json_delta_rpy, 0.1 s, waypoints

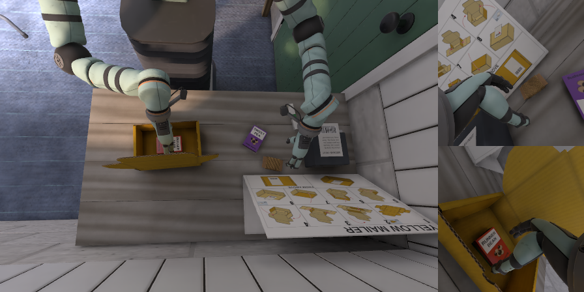R 515 8 823, 2 -15 -99, 98 21 -1, 70, tips 13 -2 105, 18 81 106, 4 81 105. L 550 409 819, 0 0 -100, -100 5 0, 64, tips 13 -1 105, 18 -78 105, 4 -78 105. Base. Camera 671 124 1500, -20 7 -98, 1 100 7

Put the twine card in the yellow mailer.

{"right": {"position": {"x": -0.2, "y": -30.0, "z": 30.0}, "rotation": {"roll": 1.6, "pitch": 0.8, "yaw": 8.5}, "grip": 0.88, "thumb": {"thumb_x": -0.1, "thumb_y": 0.0, "thumb_z": 0.0}, "index": {"index_x": 0.1, "index_y": 0.3, "index_z": 0.1}, "middle": {"middle_x": 0.1, "middle_y": 1.1, "middle_z": -0.3}}, "left": {"position": {"x": 9.9, "y": -20.1, "z": -10.0}, "rotation": {"roll": -0.1, "pitch": 0.1, "yaw": -4.5}, "grip": 0.78, "thumb": {"thumb_x": -0.1, "thumb_y": -0.9, "thumb_z": -0.1}, "index": {"index_x": 0.0, "index_y": 2.0, "index_z": 0.0}, "middle": {"middle_x": 0.0, "middle_y": 1.0, "middle_z": 0.0}}, "base": {"forward": 0.7, "left": 0.1, "turn_left": 0.0}}
